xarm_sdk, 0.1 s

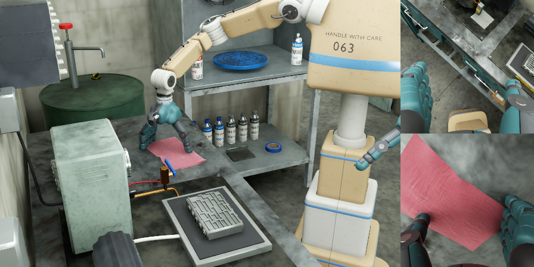R 268 -660 24, 1 -1 -100, 2 -100 1, 155, tips 0 -93 179, 43 87 183, 14 87 183, -14 87 183, -43 87 183. L 594 177 248, 53 -21 -82, -6 -98 21, 156, tips 0 97 180, 43 -93 183, 14 -93 183, -14 -93 183, -43 -93 183. Camera 1656 127 837, -82 -38 -44, -41 91 -2
right.set_servo_cartesian([268.4, -659.6, 24.5, 179.7, -0.3, 1.3])
right.set_gripper_position(840)
right.move_thumb(0.0, -93.0, 178.8)
right.move_index(42.7, 87.4, 183.4)
right.move_middle(14.2, 87.4, 183.4)
right.move_ring(-14.2, 87.4, 183.4)
right.move_little(-42.7, 87.4, 183.4)
left.set_servo_cartesian([594.2, 177.5, 248.0, 165.8, -32.2, 4.2])
left.set_gripper_position(850)
left.move_thumb(0.0, 96.6, 180.2)
left.move_index(42.7, -93.4, 183.4)
left.move_middle(14.2, -93.4, 183.4)
left.move_ring(-14.2, -93.4, 183.4)
left.move_little(-42.7, -93.4, 183.4)

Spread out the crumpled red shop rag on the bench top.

right.set_servo_cartesian([268.2, -663.7, 24.3, 180.2, -0.2, 1.3])
right.set_gripper_position(850)
right.move_thumb(0.0, -93.1, 180.4)
right.move_index(42.7, 90.6, 183.6)
right.move_middle(14.2, 90.6, 184.6)
right.move_ring(-14.2, 90.7, 184.3)
right.move_little(-42.7, 90.6, 183.6)
left.set_servo_cartesian([594.5, 176.3, 248.1, 165.8, -32.2, 4.1])
